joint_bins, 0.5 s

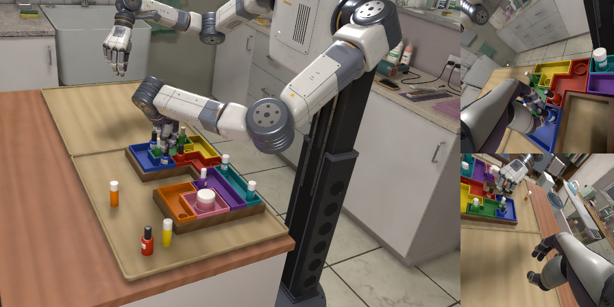R joints 9 52 7 95 -98 85 128, 477 -421 198, 0 0 -100, 58 82 0, 28, tips 15 25 124, 24 69 125, 6 69 125, -10 40 66, -21 39 60. L joints 53 10 -73 74 89 -77 -80, 445 -72 94, 2 -4 -100, 69 73 -1, 13, tips 15 -31 124, 24 -59 125, 7 -59 126, -10 -43 56, -22 -42 51. Torso joints 871. Base. Camera 854 953 715, -45 -74 -49, -88 46 12

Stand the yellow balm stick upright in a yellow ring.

128 128 128 128 128 128 128 75 128 128 128 128 128 128 128 128 128 128 128 128 128 128 128 139 158 138 143 145 109 119 77 128 131 128 128 122 128 128 122 128 128 130 133 128 130 133 128 128 128 128
